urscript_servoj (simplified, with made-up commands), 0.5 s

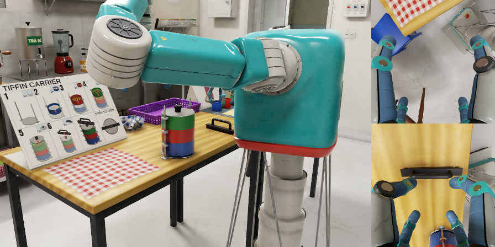R joints 52 90 -56 131 89 -80 -61, 332 -365 137, 0 -1 -100, -42 91 0, 66, tips 0 -40 123, 39 0 123, 0 39 123, -39 0 123. L joints 73 75 -34 125 -67 111 -18, 335 286 325, 0 -1 -100, 1 -100 1, 126, tips 0 73 123, 73 0 123, 0 -73 123, -73 0 123. Torso joints 430. Base. Camera -107 1008 469, 39 -88 -29, -91 -41 0
right: servoj([0.9076, 1.5760, -0.9768, 2.2849, 1.5556, -1.3993, -1.0563])
right: rq_move(122)
right: set_thumb([0.000, -0.040, 0.123])
right: set_index([0.039, 0.000, 0.123])
right: set_middle([0.000, 0.039, 0.123])
right: set_ring([-0.039, 0.000, 0.123])
left: servoj([1.2680, 1.3037, -0.5939, 2.1839, -1.1706, 1.9410, -0.3083])
left: rq_move(0)
left: set_thumb([0.000, 0.073, 0.123])
left: set_index([0.073, 0.000, 0.123])
left: set_middle([0.000, -0.073, 0.123])
left: set_ring([-0.073, 0.000, 0.123])
set_torso([0.430])
set_base([0.000, 0.000, 0.0000])

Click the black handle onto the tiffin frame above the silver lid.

right: servoj([0.8843, 1.5730, -0.9902, 2.2758, 1.5293, -1.3765, -1.0892])
right: rq_move(130)
right: set_thumb([0.000, -0.037, 0.123])
right: set_index([0.036, 0.000, 0.123])
right: set_middle([0.000, 0.036, 0.123])
right: set_ring([-0.036, 0.000, 0.123])
set_base([0.000, 0.000, -0.0004])
